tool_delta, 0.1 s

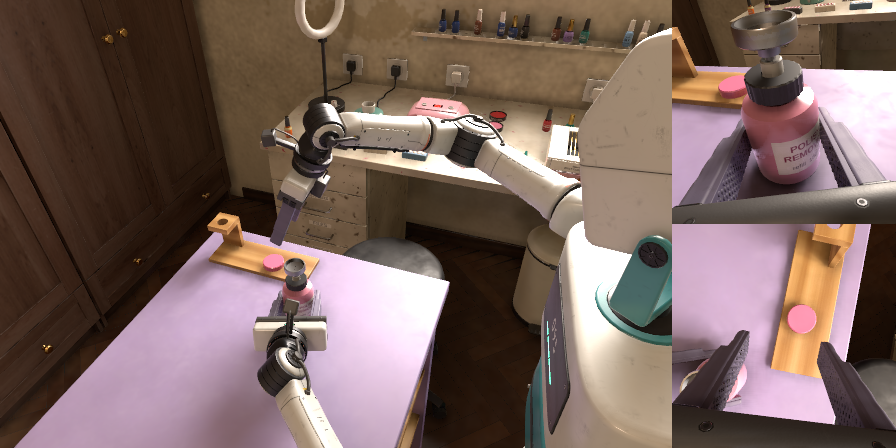R -133 635 798, -37 92 12, 32 0 95, 71. L -110 759 715, 2 34 94, 100 0 -2, 63. Base. Camera 1594, -3 62 78, 100 4 0

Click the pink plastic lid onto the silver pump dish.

R510527536498501505500 L500500500500500500495 B500500500
